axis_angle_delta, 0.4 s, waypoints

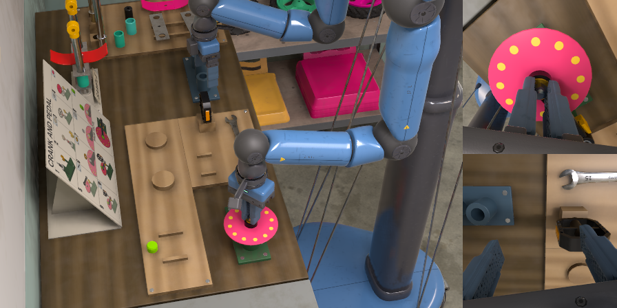R 393 -283 974, 0 0 -100, -17 99 0, 88. L 379 207 937, 0 0 -100, 68 -73 0, 14. Base. Camera 644 1333 2295, -14 -69 -71, -98 20 -1

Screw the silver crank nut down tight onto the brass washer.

right position: 0.0 0.0 0.0
left position: 0.0 0.0 0.0; gripper: 2.9
base: 0.0 0.0 0.0
